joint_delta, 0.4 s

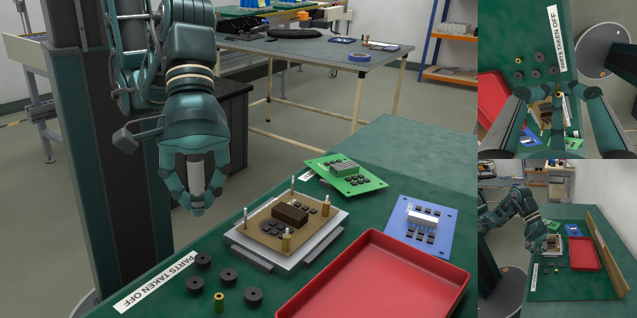R joints 1 3 129 -15 -94 -162, 418 -35 120, 0 1 -100, -90 43 0, 7, tips 0 -11 152, 11 6 152, -10 6 152. Torso joints 705. Base. Camera 842 -242 428, -75 49 -46, 55 84 0

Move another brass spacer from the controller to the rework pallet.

R601486438557588444493t500507496i490494495m510494494 B500500500
